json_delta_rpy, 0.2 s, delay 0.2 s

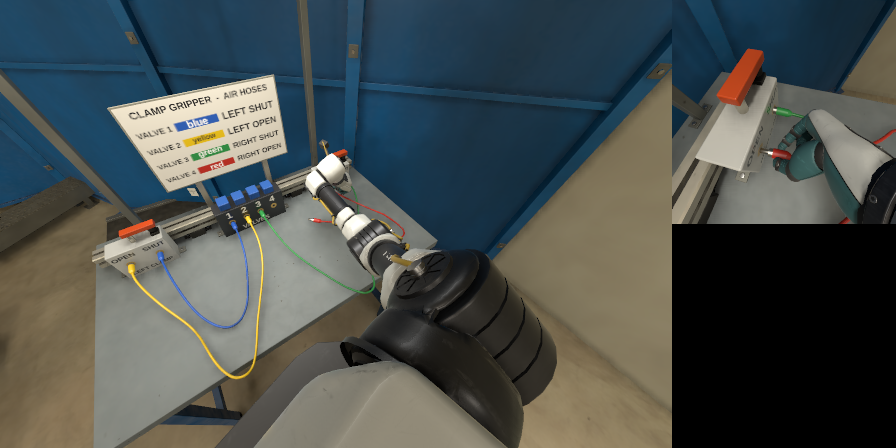R 544 -596 65, 55 5 -83, -31 -91 -26, 5, tips 14 32 125, 16 58 126, 6 45 63, -10 43 56, -22 42 51. Base. Head -48 49. Camera 45 -63 688, 44 -49 -76, -74 -67 0

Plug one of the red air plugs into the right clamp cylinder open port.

{"arm": {"position": {"x": 0.7, "y": 0.1, "z": 0.8}, "grip": 0.00}}
